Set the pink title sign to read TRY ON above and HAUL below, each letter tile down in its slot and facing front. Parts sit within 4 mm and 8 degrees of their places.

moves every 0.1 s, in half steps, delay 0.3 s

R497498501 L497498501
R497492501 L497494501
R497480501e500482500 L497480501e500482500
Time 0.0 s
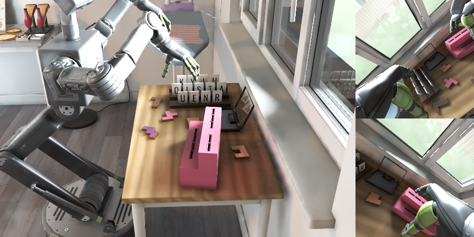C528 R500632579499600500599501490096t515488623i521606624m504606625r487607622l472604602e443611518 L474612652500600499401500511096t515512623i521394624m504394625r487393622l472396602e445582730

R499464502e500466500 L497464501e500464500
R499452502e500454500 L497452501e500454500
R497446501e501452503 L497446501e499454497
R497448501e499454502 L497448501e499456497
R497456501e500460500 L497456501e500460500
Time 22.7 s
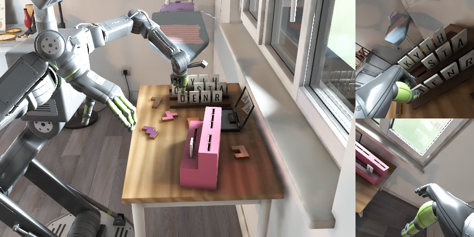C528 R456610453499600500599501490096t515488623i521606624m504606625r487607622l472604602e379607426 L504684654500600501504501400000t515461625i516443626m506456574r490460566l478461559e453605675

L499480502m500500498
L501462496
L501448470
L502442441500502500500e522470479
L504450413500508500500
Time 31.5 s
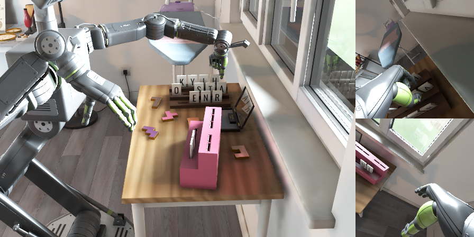C528 R456610453499600500599501490096t515488623i521606624m504606625r487607622l472604602e379607426 L549667666500600499504499400010t514471625i515436626m506456574r490460566l478461559e474605648

L498498499500500500500
hold
hold
L499508502t501494500i501506500
L501520503
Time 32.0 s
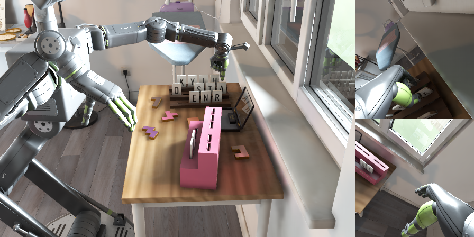C528 R456610453499600500599501490096t515488623i521606624m504606625r487607622l472604602e379607426 L550670669500600500503500400010t514471625i515436626m506456574r490460566l478461559e475608647

L499530502502500501500t500494500i500506500
L499532502t500495500i500506500
L499526502501500498500t500495500i501506500
L497516501t500495500i501507500
L497506501t500498499i501504499
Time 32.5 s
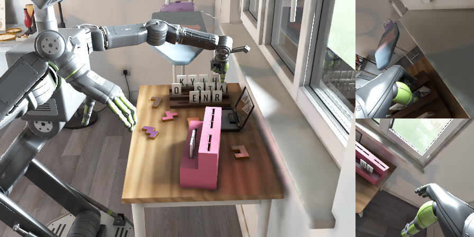C528 R456610453499600500599501490096t515488623i521606624m504606625r487607622l472604602e379607426 L550675670500600500503500400002t515466625i516441626m506456574r490460566l478461559e476611645

Lt500497498i500505498m500501499r500500499l501500499
Li500503498m500501498r500499498l501500498
Li500501499m500500497
Lr500500498
hold
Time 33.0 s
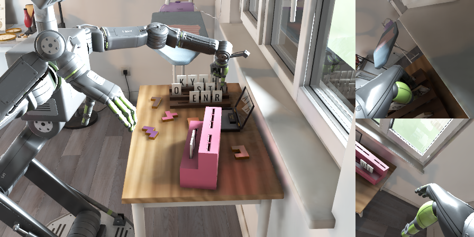C528 R456610453499600500599501490096t515488623i521606624m504606625r487607622l472604602e379607426 L551679669500600501503501400000t515465625i517448626m506456574r490460565l479461559e476613644

L499496502
L499480502
L497458501
L497426501
L497402498e495444511
L491390484500502500500e494436513
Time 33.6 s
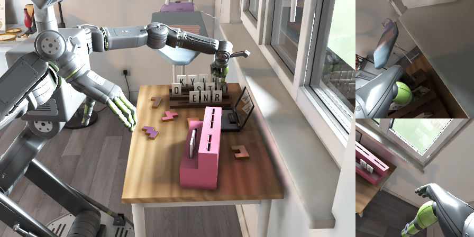C528 R456611453499600500599501490096t515488623i521606624m504606625r487607622l472604602e379607426 L551678669500600501503501400000t515465625i517448626m506456571r490460563l479461557e476613645

L484392463500506500500t502494499l500500499e489436517
L476416433500514500500e479446524
L468442408500524500500e479454524
L464468393500536500500
L460486388500546500500
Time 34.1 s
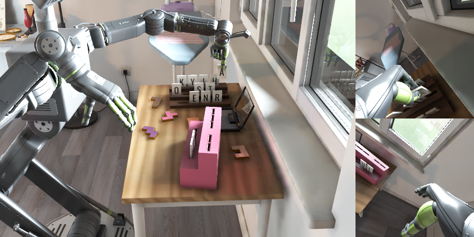C528 R456611453499600500599501490096t515488623i521606624m504606625r487607622l472604602e379607426 L549653665500600501501501400000t515465625i517448626m506456571r490460563l479461557e473598649

L460496385500554500500
L462498385501560498500e489484509
L461500386501562498500e493484503
L461498386500562500500e499490497
L461498386500560500500e504492491
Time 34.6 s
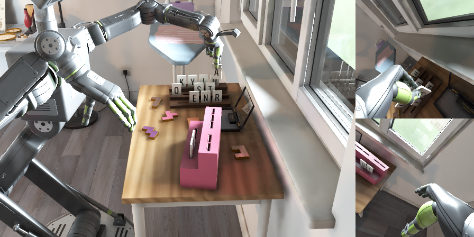C528 R456610453499600500599501490096t515488623i521606624m504606625r487607622l472604602e379607426 L540645637501600502466502406000t515465625i517448626m506456571r490460563l479461556e467590656

L461500386498560499500e506490485
L461498386498560499500e509492480
L461496386500560500500e512492475
L463498388500560500500e516494470
L463500388500560500500e518498464
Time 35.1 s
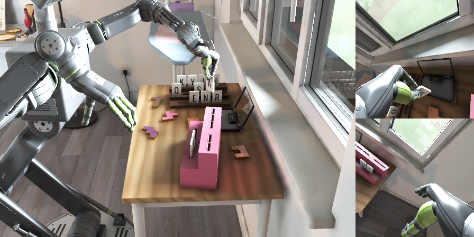C528 R456611453499600500599501490096t515488623i521606624m504606625r487607622l472604602e379607426 L531645605503600502420504440000t515465625i517448626m506456571r490460563l479461556e468586654

L462500389498554499500e518498459
L462502389498546499500e522500447
L462514389498534499500e526504433
L465534399500522500500e529514423
L472554420500512500500e526526430
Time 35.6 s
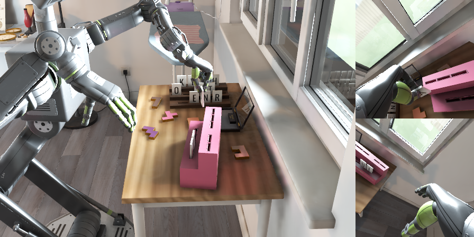C528 R456611453499600500599501490096t515488623i521606624m504606625r487607622l472604602e379607426 L521645573504600501401504490000t515465625i517448626m506456571r490460563l479461556e472585644

L481566446e520536449
L491560474e514534466
L496542492498500499500
L497520501
hold
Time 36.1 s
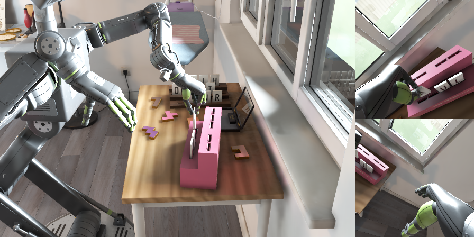C528 R456611453499600500599501490096t515488623i521606624m504606625r487607622l472604602e379607426 L513657548504600500401504510000t515465625i517448626m506456571r490460563l479461556e479590626

hold
hold
L502500501499500502500
L505504503501500506500
L505506503500498507500
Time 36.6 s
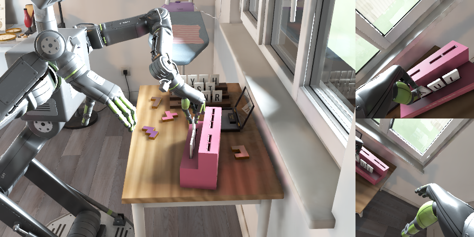C528 R456610453499600500599501490096t515488623i521606624m504606625r487607622l472604602e379607426 L513663547505600500401505510000t515465625i517448626m506456571r490460563l479461556e480594624

L503506502499498504500
L501508503
L499508502
L499508502
L499506502
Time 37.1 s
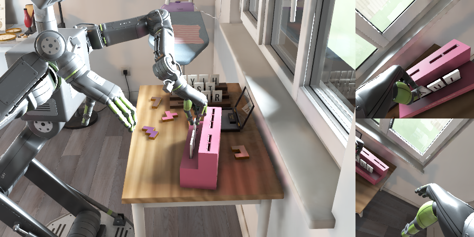C528 R456611453499600500599501490096t515488623i521606624m504606625r487607622l472604602e379607426 L514664547501600500400501509000t515465625i517448626m506456571r490460563l479461556e480595624

L499506502
L499506502
L499508502
L499508502
L498508503
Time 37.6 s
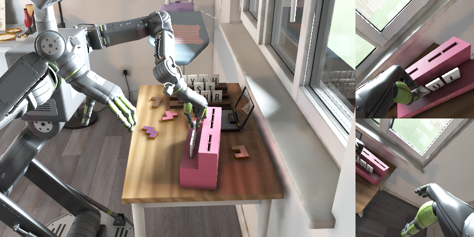C528 R456611453499600500599501490096t515488623i521606624m504606625r487607622l472604602e379607426 L514667547501600500400501509000t515465625i517448626m506456571r490460563l479461556e481596624

hold
hold
hold
L499498502
hold
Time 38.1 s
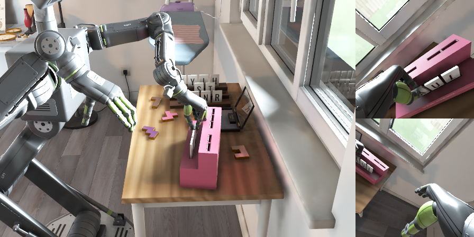C528 R456611453499600500599501490096t515488623i521606624m504606625r487607622l472604602e379607426 L514669547501600500400501509000t515465625i517448626m506456571r490460563l479461556e481598624

hold
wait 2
L496498502t500496499
L493496503t500499500
L493496503t500502500i500498501
Lt500503500i499496501
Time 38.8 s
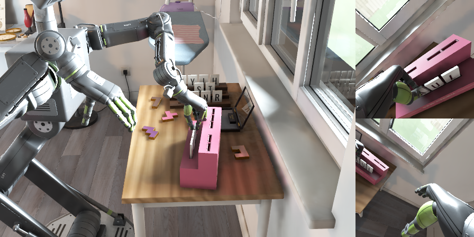C528 R456611453499600500599501490096t515488623i521606624m504606625r487607622l472604602e379607426 L514669547501600500400501509000t515465625i517448626m506456571r490460563l479461556e481598624

Lt501505499i499490501
Lt500504499i498486501m500500502r500500502l500500502
Lt500500499i499492500m500500503
Lt500496500r500500502
Li500500498r500500502l500500502
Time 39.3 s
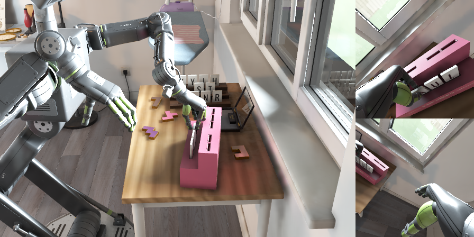C528 R456611453499600500599501490096t515488623i521606624m504606625r487607622l472604602e379607426 L513669547501600500400501509005t515470625i516445627m506456571r490460563l479461556e481598624

Lm500500501
hold
hold
L501478503t499505500i499492500
L501454503i499490500
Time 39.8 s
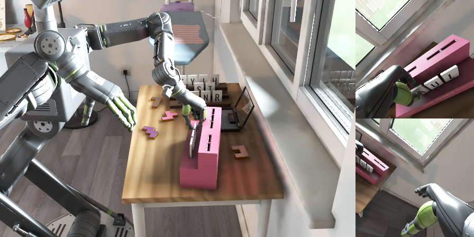C528 R456611453499600500599501490096t515488623i521606624m504606625r487607622l472604602e379607426 L513669547501600500400501509003t515467625i516442625m506456574r491460566l479461560e481598624

L503426514i499490500
L503412531t500501500i500497500e485452533
L512430568500496500500i500502500e478460560
L519460603500492500500e473480583
L526488622502480501500e471498585
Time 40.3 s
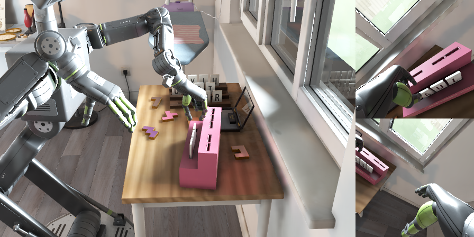C528 R456611453499600500599501490096t515488623i521606624m504606625r487607622l472604602e379607426 L514658549501600500400501509013t515472625i515432625m506456574r491460566l479461560e480593626

L528504623500468500500e472506573
L529508621500454500500e475508558
L526508622500444500500e477508547
L526508622500438500500e480510540
L528510623502436501500e482508534
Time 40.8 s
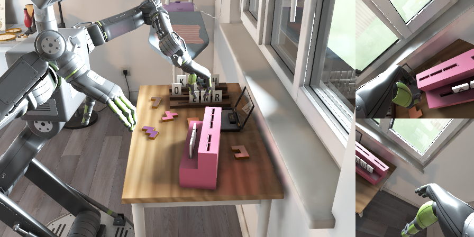C528 R456610453499600500599501490096t515488623i521606624m504606625r487607622l472604602e379607426 L520651577501600500400501490011t515472625i515434625m506456574r491460566l479461560e472588646

L526510625502434501500e485508526
L526508625500434500500e486510524
L528508623501436498500e488512521
L526510622502436501500e493512514
L526510622502436501500e497512508
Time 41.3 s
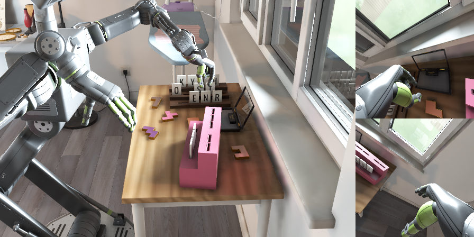C528 R456611453499600500599501490096t515488623i521606624m504606625r487607622l472604602e379607426 L527654611500600500423500436011t515472625i515434625m506456574r491460566l479461560e466591658

L527510620500436500500
L527510620500440500500
L526508622503446499500
L526510622503458499500
L527510620500470500500e508514491
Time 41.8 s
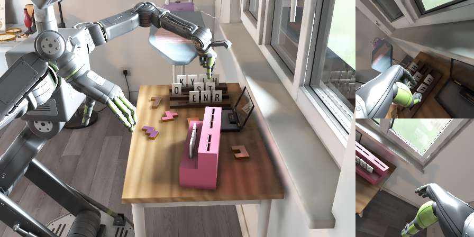C528 R456611453499600500599501490096t515488623i521606624m504606625r487607622l472604602e379607426 L535657644500600500473500404011t515472625i515435625m506456574r491460566l479461560e464595661

L527514610500482500500
L522520595
L514526565501500498500
L507526536
L503516514
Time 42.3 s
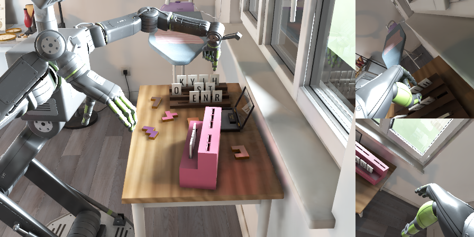C528 R456610453499600500599501490096t515488623i521606624m504606625r487607622l472604602e379607426 L542661676499600500504500400011t515472625i515434625m506456574r491460566l479461560e467600660

hold
hold
L500498500
hold
L500506500t500494500i500504500
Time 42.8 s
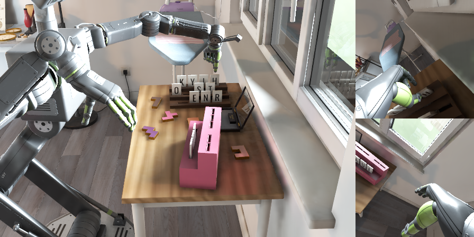C528 R456610453499600500599501490096t515488623i521606624m504606625r487607622l472604602e379607426 L543665683499600501504501400011t515472625i515435625m506456574r491460566l479461560e468604659

L498516499501500498500
L497526501t500494500i500504500
L499534502t500495500i500504500
L499532502t500495500i500504500
L500524500t500495500i501505500
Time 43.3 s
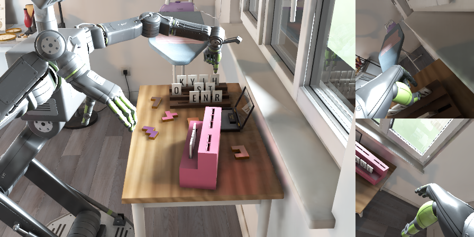C528 R456610453499600500599501490096t515488623i521606624m504606625r487607622l472604602e379607426 L543668683500600501503501400005t515467625i515438625m506456574r491460566l479461560e468605658

L497514501t500495500i501505500
Li500503500
Lt500496499i500502499m500500499r500500499l500500499
Lt500496498m500500498r500500498l500500498
Lm500500497
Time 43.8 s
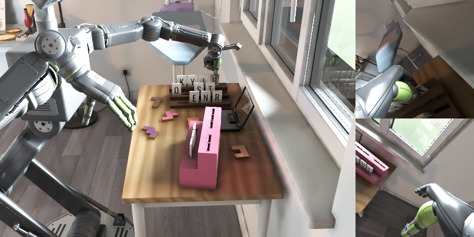C528 R456610453499600500599501490096t515488623i521606624m504606625r487607622l472604602e379607426 L543675683500600501503501400000t515461625i516443626m506456574r491460566l479461560e469609658

Lr499499498l501500498
hold
hold
hold
L498496499
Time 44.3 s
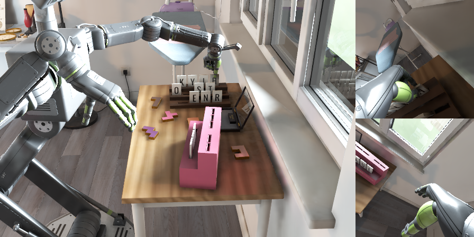C528 R456610453499600500599501490096t515488623i521606624m504606625r487607622l472604602e379607426 L543675683500600501503501400000t515460624i516442626m507456571r490459563l479461557e469609658

hold
hold
hold
L499478502
L499454502e495472504
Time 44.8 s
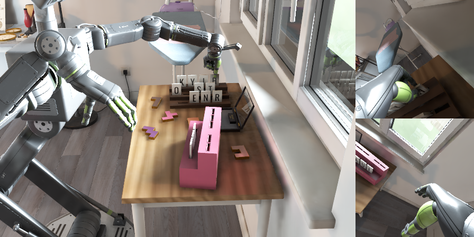C528 R456610453499600500599501490096t515488623i521606624m504606625r487607622l472604602e379607426 L543675683500600501503501400000t515460624i516442626m507456571r490459563l479461557e469609658

L497422501e490456508
L496400495e487452508
L491394477500504500500e485452511
L487402452500510500500e481450514
L478438419500520500500e478460519
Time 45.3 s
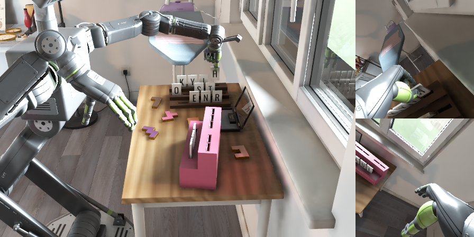C528 R456611453499600500599501490096t515488623i521606624m504606625r487607622l472604602e378607426 L543663683500600501503501400000t515460624i516442626m507456571r490459563l479461557e468603659

L471478393500532500500e478476521
L469500382501546498500t501498499i500503499m500500499r500500499e480490523
L470506380501556498500e482492519
L469512382500562500500e485496514
L469510382500564500500e493498507
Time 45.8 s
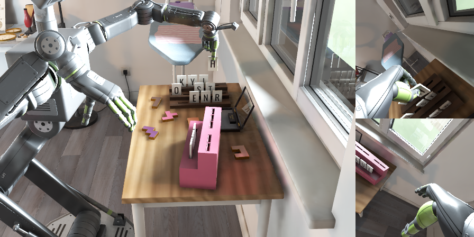C528 R456610453499600500599501490096t515488623i521606624m504606625r487607622l472604602e379607426 L539646663501600502484502401000t515460624i516442626m507456571r490459563l479461557e462593663

L469512379500566500500e500500500
L470510380499566502500e503496495
L470510380499566502500e507494490
L470510380498566499500e512498486
L469510382498564499500e516502484
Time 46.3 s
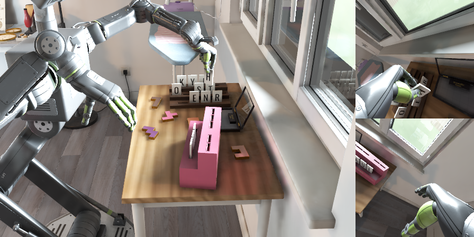C528 R456610453499600500599501490096t515488623i521606624m504606625r487607622l472604602e379607426 L531650630503600502432503427000t515461624i516443625m507456570r490459563l479461557e459591666

L469510382500564500500e521502476
L471510383500560500500e525498466
L472510382498554499500e529498457
L469510382498542499500e536500444
L470512385500530500500e540500431
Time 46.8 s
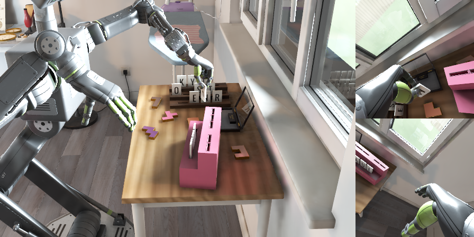C528 R456610453499600500599501490096t515488623i521606624m504606625r487607622l472604602e379607426 L523653597503600501402503479000t515461624i516443625m507456570r490459562l479461557e464591661

L474518395500518500500e539504425
L479526410e536512423
L485530441e525516442
L490530472e514518469
L495518494e506514487
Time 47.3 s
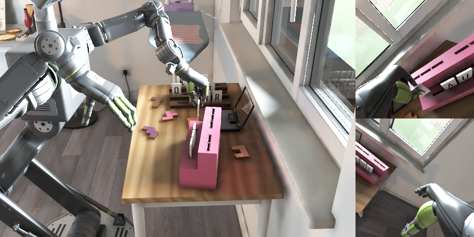C528 R456611453499600500599501490096t515488623i521606624m504606625r487607622l472604602e379607426 L516657566503600501401503510000t515461624i516443625m507456570r490459562l479461557e474591645

L499504502e501502498
hold
L499498502
hold
hold
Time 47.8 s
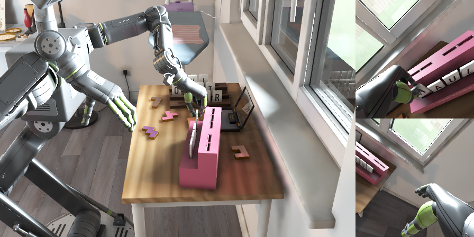C528 R456611453499600500599501490096t515488623i521606624m504606625r487607622l472604602e379607426 L515663560504600500400504509000t515461624i516443625m507456570r490459562l479461557e477594636

hold
L499500504
hold
hold
hold
L496498502499504497500
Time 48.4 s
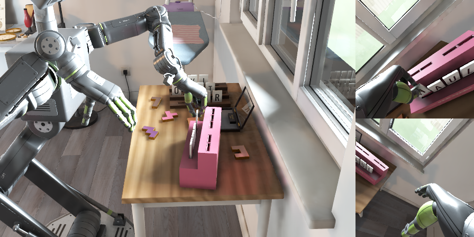C528 R456611453499600500599501490096t515488623i521606624m504606625r487607622l472604602e379607426 L515663560504600500400504509000t515461624i516443625m507456570r490459562l479461557e477594636

L492502502500508493500
L489506502501510488500
L491508503500508490500
L496508502
L499508502
L499508502
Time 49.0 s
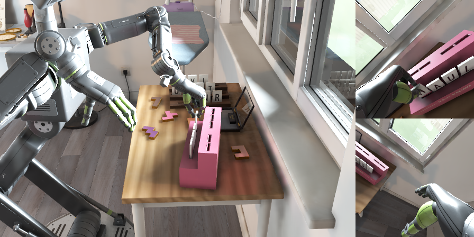C528 R456611453499600500599501490096t515488623i521606624m504606625r487607622l472604602e379607426 L514664560508600500401508514000t515461624i516443625m507456570r490459562l479461557e477595637

L499508502
L499508502
L499506502
L499506502
L498508503
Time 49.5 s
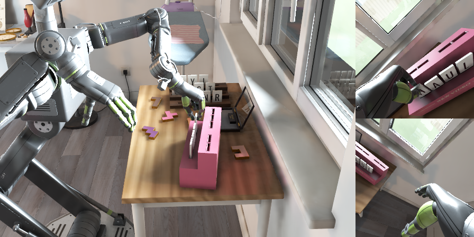C528 R456611453499600500599501490096t515488623i521606624m504606625r487607622l472604602e379607426 L514667560510599500402510516000t515461624i516443625m507456570r490459562l479461557e477597638

L498508503
L499504502
L499500502
hold
hold
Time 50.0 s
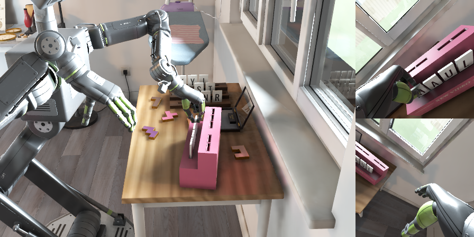C528 R456611453499600500599501490096t515488623i521606624m504606625r487607622l472604602e379607426 L514669560510599500402510516000t515461624i516443625m507456570r490459562l479461557e478598637

L496498502t500498500
L496496502t500499500i500501500
L496496502t500502500i500498500
Lt500503500i499497500
hold
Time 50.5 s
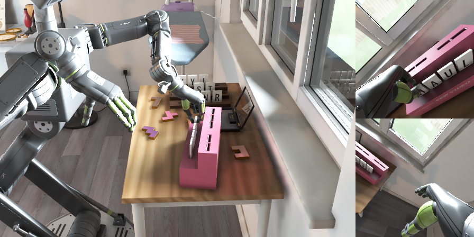C528 R456611453499600500599501490096t515488623i521606624m504606625r487607622l472604602e379607426 L514669560510599500402510516000t515461624i516443625m507456570r490459562l479461557e478599637

Lt500503500i500499500m500500501r500500501l500500501
Lt500503500m500500502r500500502l500500502
L499496502t500506500i499496500
L498480503t500506500i499495500m500500502r500500502
L498458506l500500501e494470505
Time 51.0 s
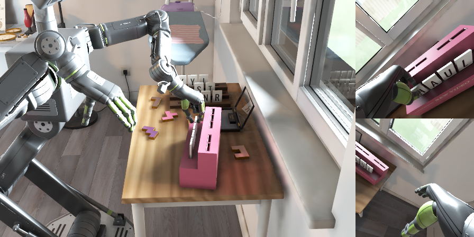C528 R456611453499600500599501490096t515488623i521606624m504606625r487607622l472604602e379607426 L513669560510599500402510516002t515465624i516440625m507456571r490459563l479461557e478598637

L503438524
L508430549500496500500m500501501
L513454584499482502500i500499500
L518488609499466502500e468494565
L521510618498444503500e476502546
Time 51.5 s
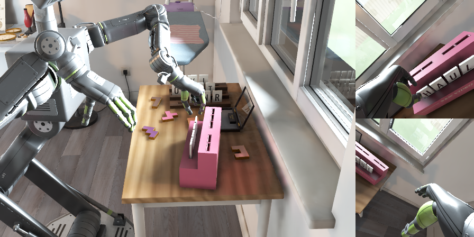C528 R456611453499600500599501490096t515488623i521606624m504606625r487607622l472604602e379607426 L514660563510599500402510515010t515471624i515436625m507456574r490459565l478461559e476593640

L524516618496426502500e485510529
L522520617496416502500e492516519
L521522618498412503500e495516514
L523520619498410503500e497518512
L523520619498410503500e497520512
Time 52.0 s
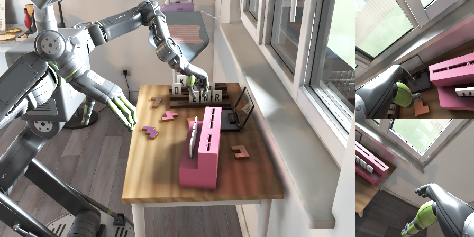C528 R456610453499600500599501490096t515488623i521606624m504606625r487607622l472604602e379607426 L519658592508600501406508468010t515471624i515435625m507457574r490459566l478461559e469592655

L523520619497412505500e497518508
L523520619497414505500e497518508
L521520618498422503500e496520509
L520520616499434502500e496518509
L519526607499456502500
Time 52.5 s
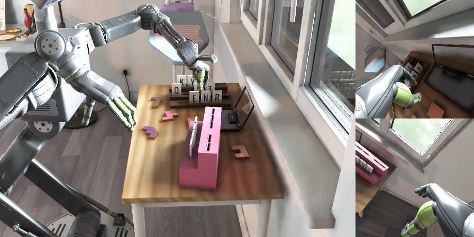C528 R456611453499600500599501490096t515488623i521606624m504606625r487607622l472604602e379607426 L525664625502600502460502409010t515471624i515435625m507457574r490459566l478461559e467597658

L516528591500476500500
L510532560500490500500
L505528532
L501516513
hold
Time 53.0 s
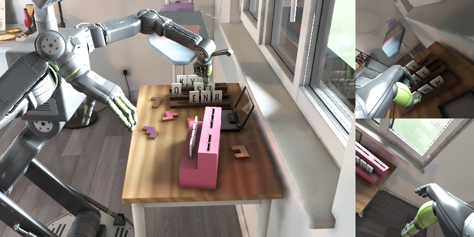C528 R456611453499600500599501490096t515488623i521606624m504606625r487607622l472604602e379607426 L530671653500600501503501400010t515471624i515435625m507457574r490459566l478461559e466602661

hold
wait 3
L500498500
hold
L498498499
hold
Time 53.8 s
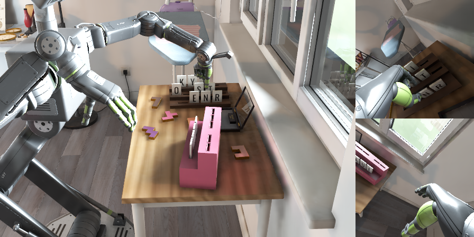C528 R456610453499600500599501490096t515488623i521606624m504606625r487607622l472604602e379607426 L531675655500600501503501400010t515471624i515435625m507457574r490459566l478461559e465605662

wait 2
L497510501t500495500i500505500
L497522501
L500532500t500495500i500505500
L500534500t500495500i501505500
L497528501t500495500i501505500
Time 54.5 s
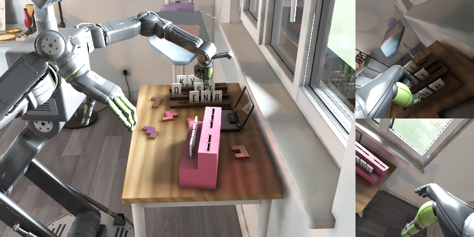C528 R456610453499600500599501490096t515488623i521606624m504606625r487607622l472604602e379607426 L531676655500600501503501400009t515470624i515436625m507457574r490459566l478461559e466605662

L497518501t500495500i501505500
L499508502t500495500i500505500
L499502502t500498499i500503499
Lt500498498i500503498m500500498r500500499l501500499
Lm500500497r500500498l501500498
